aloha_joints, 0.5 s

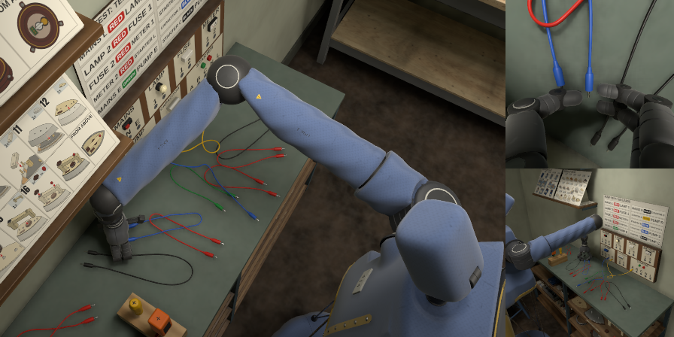R joints 102 14 -123 86 -59 13 38, 834 -16 2, 0 1 -100, -57 82 1, 22, tips 0 -23 158, 15 21 159, -15 22 160. Torso joints 682. Base. Camera 353 367 1489, 12 -47 -87, -92 -37 7
[1.775, 0.244, -2.151, 1.509, -1.037, 0.223, 0.663, 0.14, 0.000, -0.023, 0.158, 0.015, 0.021, 0.159, -0.015, 0.022, 0.160, 0.682, 0.000, 0.000, 0.000]

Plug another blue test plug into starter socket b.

[1.778, 0.289, -2.148, 1.586, -1.036, 0.187, 0.685, 0.15, 0.000, -0.023, 0.158, 0.015, 0.021, 0.160, -0.015, 0.022, 0.160, 0.681, 0.000, 0.000, 0.000]
